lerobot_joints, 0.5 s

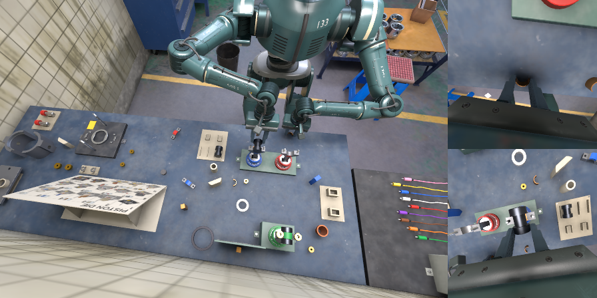R joints 100 34 -101 111 81 -80 78, 460 -107 995, 25 -2 -97, 0 -100 2, 33. L joints 60 27 -86 115 62 -93 79, 331 56 844, -1 1 -100, -13 -99 -1, 28. Torso joints 417. Base. Camera 827 -167 1697, -40 -9 -91, -13 99 -4
{"right_j1.pos": 99.8, "right_j2.pos": 34.2, "right_j3.pos": -100.5, "right_j4.pos": 111.0, "right_j5.pos": 81.1, "right_j6.pos": -80.1, "right_j7.pos": 77.6, "right_grip.pos": 30, "left_j1.pos": 59.9, "left_j2.pos": 27.1, "left_j3.pos": -86.0, "left_j4.pos": 115.1, "left_j5.pos": 62.0, "left_j6.pos": -92.9, "left_j7.pos": 79.0, "left_grip.pos": 26, "t1.pos": 417.0, "forward.pos": 0.0, "left.pos": 0.0, "turn_left.pos": 0.0}

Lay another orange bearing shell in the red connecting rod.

{"right_j1.pos": 98.4, "right_j2.pos": 34.0, "right_j3.pos": -101.3, "right_j4.pos": 111.0, "right_j5.pos": 79.3, "right_j6.pos": -79.2, "right_j7.pos": 78.2, "right_grip.pos": 20, "left_j1.pos": 59.9, "left_j2.pos": 27.1, "left_j3.pos": -86.0, "left_j4.pos": 115.1, "left_j5.pos": 62.0, "left_j6.pos": -92.9, "left_j7.pos": 79.1, "left_grip.pos": 24, "t1.pos": 417.1, "forward.pos": 0.1, "left.pos": -0.1, "turn_left.pos": 0.0}
